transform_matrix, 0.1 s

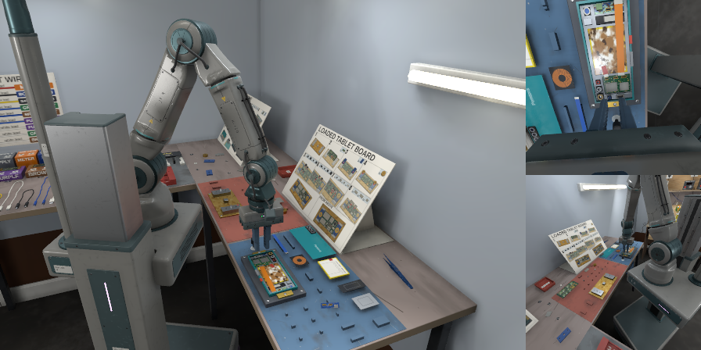R -5 -348 54, -1 -1 -100, -45 89 0, 18. Base. Camera -816 -456 636, 90 12 -41, 12 -99 0
matrix: -0.892 -0.452 -0.010 -0.005 -0.452 0.892 -0.006 -0.348 0.011 -0.001 -1.000 0.054; gripper: 0.018
base: 0.000 0.000 0.000

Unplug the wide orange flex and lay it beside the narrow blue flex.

matrix: -0.895 -0.445 -0.011 -0.029 -0.445 0.895 -0.006 -0.345 0.012 -0.001 -1.000 0.048
